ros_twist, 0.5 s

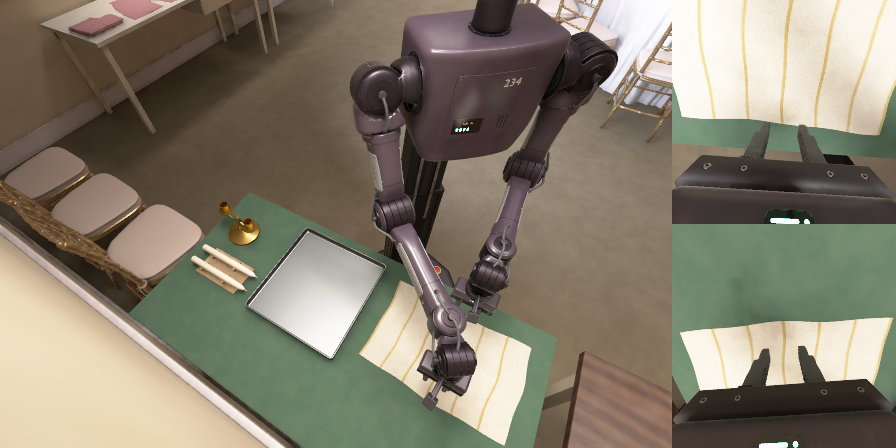R 546 -144 84, 0 0 -100, -64 -77 0, 40. L 373 2 83, 0 0 -100, -64 -77 0, 40. Base. Camera 706 -382 1026, -60 5 -80, 14 99 -5

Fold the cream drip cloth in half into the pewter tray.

right_twist: {linear: {x: 0.003, y: -0.009, z: -0.127}, angular: {x: 0.00, y: 0.01, z: -0.01}}
right_gripper: {position: 0.040}
left_twist: {linear: {x: 0.000, y: -0.003, z: -0.127}, angular: {x: 0.00, y: -0.01, z: -0.02}}
left_gripper: {position: 0.040}
cmd_vel: {linear: {x: 0.000, y: 0.000}, angular: {z: 0.000}}
